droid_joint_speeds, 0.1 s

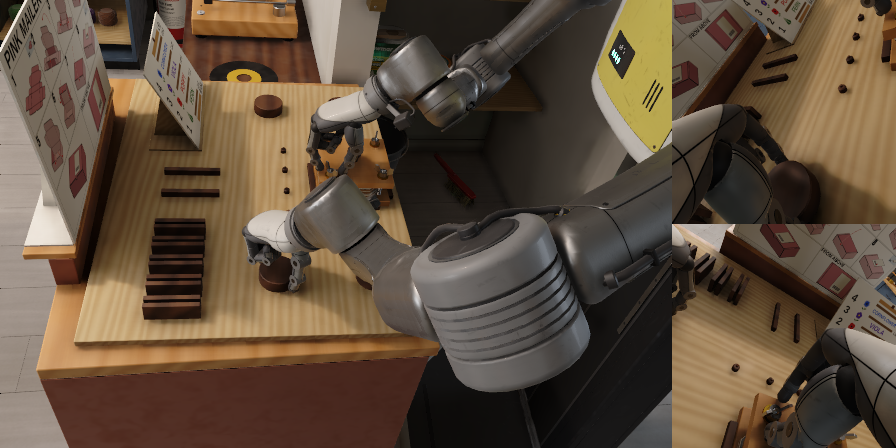R joints 16 25 -49 126 -6 -101 65, 496 -132 90, 0 0 -100, 99 -17 0, 13, tips 15 29 135, 16 69 135, 7 47 80, -11 43 71. L joints 69 45 -110 105 14 -34 84, 580 62 31, 0 0 -100, -76 65 0, 37, tips 12 -11 134, 19 -79 135, 7 -49 67, -11 -46 60. Torso joints 822. Base. Camera 581 687 735, -10 -72 -69, -99 3 11

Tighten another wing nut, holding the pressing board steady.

[0.05, 0.19, 0.03, 0.19, 0.31, 0.19, -0.34, 0.91, 0.000, 0.000, 0.000, 0.004, -0.013, 0.000, 0.000, 0.000, 0.000, 0.000, 0.000, 0.000, 0.00, 0.00, 0.00, 0.00, 0.00, 0.00, 0.00, 0.79, 0.000, 0.000, 0.000, 0.000, 0.000, 0.000, 0.000, 0.000, 0.000, 0.000, 0.000, 0.000, 0.000, 0.000, 0.000, 0.00]
